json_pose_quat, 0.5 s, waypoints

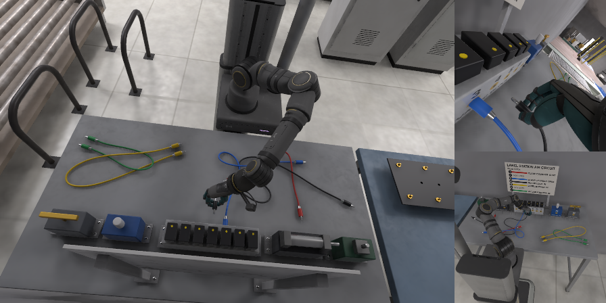R 544 -71 60, 13 0 -99, 0 -100 0, 11, tips 13 28 104, 20 51 105, 5 51 104. Base. Camera 804 -96 825, -52 6 -85, -7 99 11
{"arm": {"position": [0.544, -0.071, 0.060], "rotation": [0.002, 0.998, 0.001, 0.065], "gripper": 0.011, "thumb": [0.013, 0.028, 0.104], "index": [0.020, 0.051, 0.105], "middle": [0.005, 0.051, 0.104]}, "base": [0.000, 0.000, 0.000]}

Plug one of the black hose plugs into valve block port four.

{"arm": {"position": [0.547, -0.071, 0.058], "rotation": [0.002, 0.998, 0.002, 0.066], "gripper": 0.000, "thumb": [0.015, 0.046, 0.098], "index": [0.018, 0.042, 0.102], "middle": [0.005, 0.043, 0.101]}}
